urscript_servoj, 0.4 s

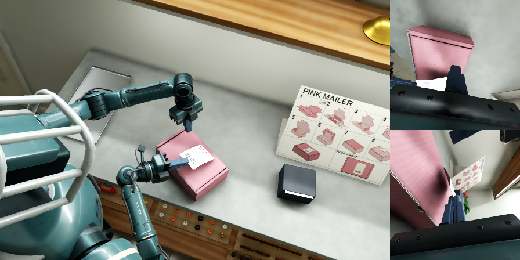R joints 21 3 -67 100 -58 -92 161, 468 -11 130, 93 -30 -20, 20 0 98, 0. L joints 62 13 -47 69 58 -102 -52, 562 82 143, 0 -20 -98, 100 -4 0, 0. Torso joints 421. Base. Camera 70 -401 1186, 41 37 -84, 75 -66 7
servoj([0.3695, 0.0460, -1.1622, 1.7438, -1.0050, -1.5973, 2.8181]) # right
rq_move(255) # right
servoj([1.0738, 0.2318, -0.8139, 1.2007, 1.0167, -1.7754, -0.9137]) # left
rq_move(255) # left
set_torso([0.421])
set_base([0.000, 0.000, 0.0000])

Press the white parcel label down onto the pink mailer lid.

servoj([0.3247, 0.0473, -1.1427, 1.7309, -0.9559, -1.5877, 2.8083]) # right
rq_move(254) # right
servoj([1.0828, 0.0964, -0.8610, 1.0886, 0.9647, -1.7090, -0.8763]) # left
